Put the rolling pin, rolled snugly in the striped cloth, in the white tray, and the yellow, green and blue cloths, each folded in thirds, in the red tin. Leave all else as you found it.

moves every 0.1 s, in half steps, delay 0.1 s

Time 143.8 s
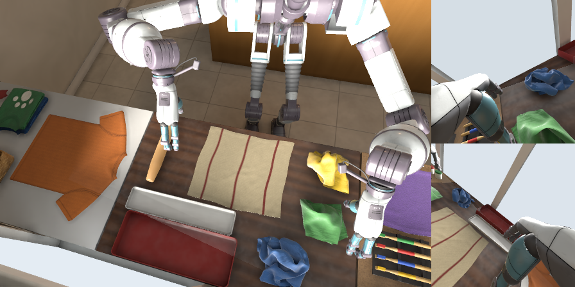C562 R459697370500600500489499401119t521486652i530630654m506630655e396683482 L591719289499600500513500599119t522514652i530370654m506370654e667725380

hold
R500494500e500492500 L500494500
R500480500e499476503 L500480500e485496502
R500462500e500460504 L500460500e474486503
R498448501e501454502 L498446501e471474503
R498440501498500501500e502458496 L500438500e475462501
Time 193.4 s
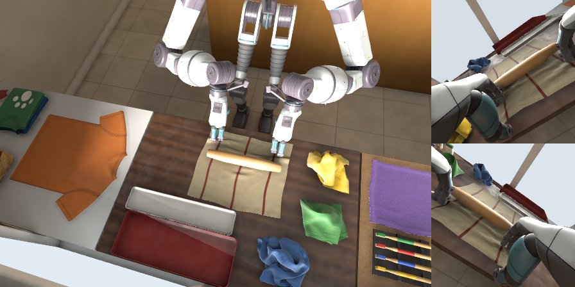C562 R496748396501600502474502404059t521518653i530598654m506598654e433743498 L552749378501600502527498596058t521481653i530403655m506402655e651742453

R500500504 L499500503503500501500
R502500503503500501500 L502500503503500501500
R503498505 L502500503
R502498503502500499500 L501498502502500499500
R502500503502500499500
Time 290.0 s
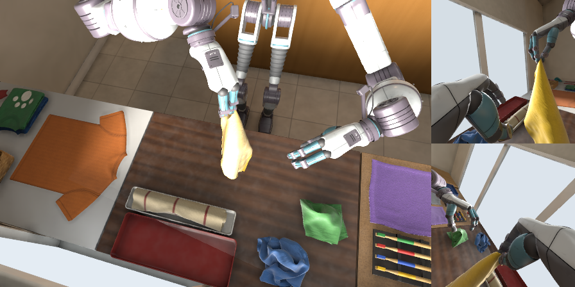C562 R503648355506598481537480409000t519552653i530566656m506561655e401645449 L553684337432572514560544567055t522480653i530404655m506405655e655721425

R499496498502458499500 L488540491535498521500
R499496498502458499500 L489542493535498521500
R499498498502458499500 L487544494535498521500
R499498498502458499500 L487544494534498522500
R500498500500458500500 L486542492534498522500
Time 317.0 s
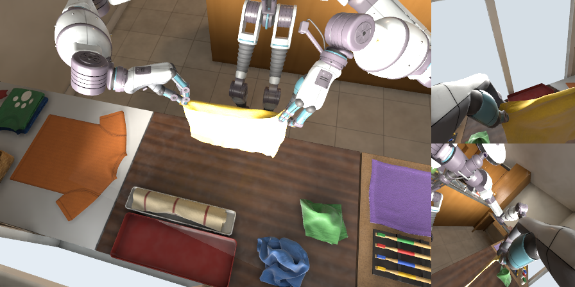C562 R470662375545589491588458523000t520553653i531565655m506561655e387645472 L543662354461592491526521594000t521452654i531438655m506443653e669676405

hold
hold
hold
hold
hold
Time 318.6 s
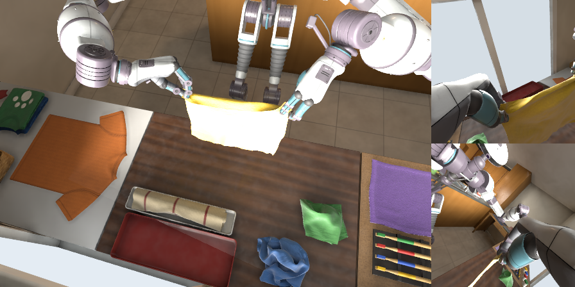C562 R471662382545589491588458523000t520553653i531565655m506561655e384646478 L545663361463593495541521589000t521452654i531438655m506443653e675675410

R508504546500500500500e485496539 L515504542498530497500
R510504545e485498541 L514506545498530497500
R510504545e487502538 L514506545498530497500
R510504545e489502534 L514506540498530497500
R509504543e489502537 L513506539498530497500
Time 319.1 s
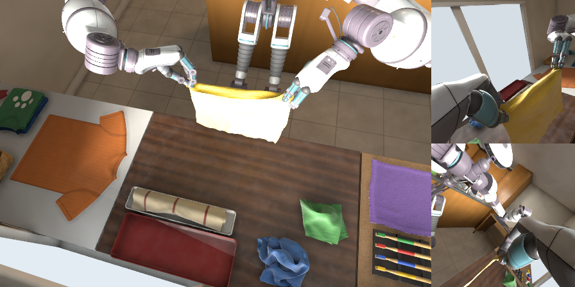C562 R474663393545589490588458522000t520553653i531565656m506561655e381646487 L548664372465594502562521576000t521452654i531438655m505442653e683672417

R508508542e489502537 L513508539498528497500
R510508541 L511508540498528497500
R509510543 L512512541497532495500
R510512545 L512514544495534496500
R510514545 L512516544495534496500
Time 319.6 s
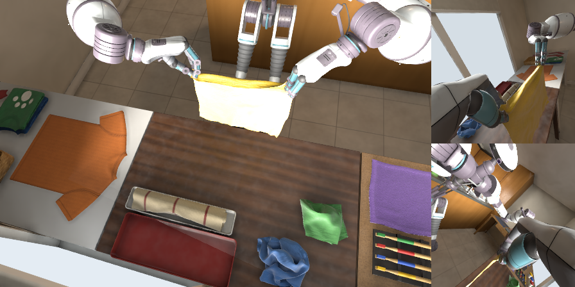C562 R477665404545589490588458523000t520553653i531565656m506561655e378646495 L551666382469595507579521557000t521452654i531438655m505442653e688671422

R512516544 L512516541495532496500
R510520541 L512518537496530498500
R508522534e495498528 L510520533496526498500
R503522526 L508522526498520497500
R502522520 L506524518499514498500
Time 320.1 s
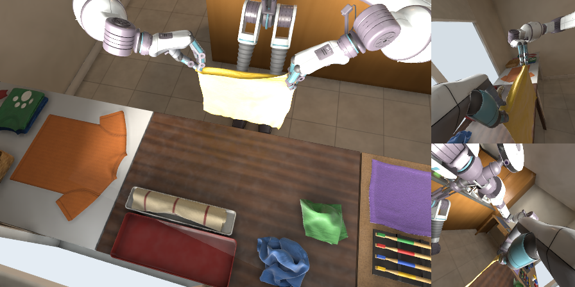C562 R480670414545589490588458523000t520553653i531566656m506561655e377647504 L554670393474596510591521534000t521452654i531438655m505442653e691671427

R499526510 L505528509
R499528503 L504530502500504500500
R497534499 L502534499
R497538499 L501540497
R496544498 L502544499
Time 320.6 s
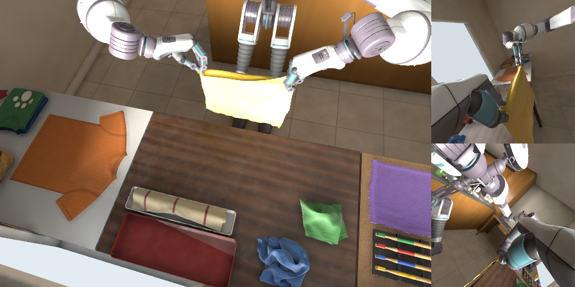C562 R480677417545589490588457523000t520553653i531566656m506561655e376649506 L554677395475596511594521528000t521452654i531438655m505442653e693672430

R496544498 L502544499
R496546498e499510503 L502546499
R496544498e500504500 L502546496
R498542497 L502544496
R498538497 L501540495
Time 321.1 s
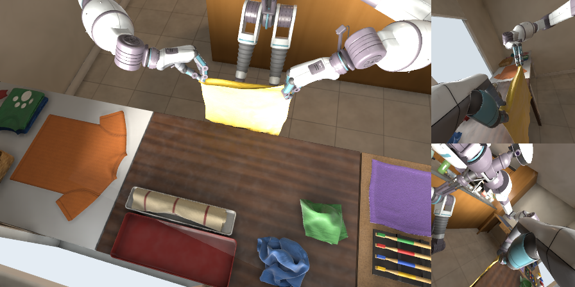C562 R480688416546588491587457523000t520553653i531566656m506561655e376652507 L554688395475596511594521528000t521452654i531438655m505442653e695674433

R495536496 L500536496
R494532494 L499532491499498498500
R493528488 L499528487501494497500
R492524479 L497526479502490499500
R490522471 L493522472502484499500
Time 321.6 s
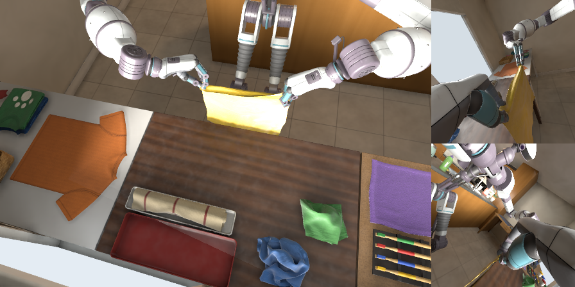C562 R480697414546588491587457523000t520553653i531566656m506561655e377656505 L554697393475596511593520531000t521452654i531438655m505442653e695677434

R489522465 L492522466502480499500
R487520461 L491520461502476499500e491508492
R486520460 L493520460502476499500
R488520459e507504468 L492520458502474499500
R488522459e506504471 L490522459503476498500
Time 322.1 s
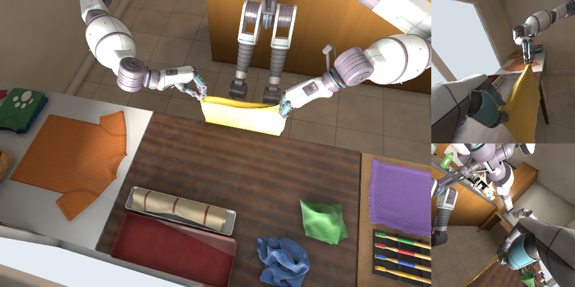C562 R477702405546588491587457523000t520553653i531566656m506561655e379658497 L551702384474596509586519548000t521452654i531438655m505442653e692681432

R487520461 L490522462503478498500
R489520465 L492522466502480496500
R488522468 L493524467502480496500
R491522468 L493524467503482498500
R489524469 L493524467503482498500
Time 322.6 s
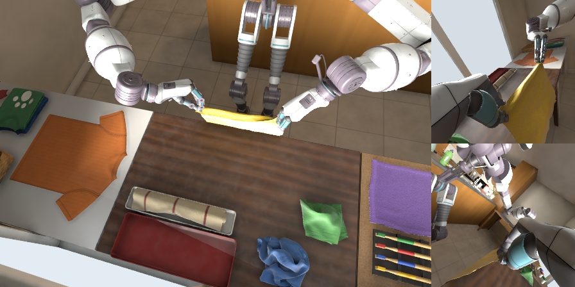C562 R475707397546588491587457523000t520553653i531566656m506561655e380660492 L549707376474596508577516562000t521452654i531438655m505442653e688686429

R491524468 L494526469503482498500
R489524469 L494526469503484498500
R489524469e509506476 L494526469503484498500
R491526468e509504476 L493524467505484497500
R491524468 L493526467505482497500
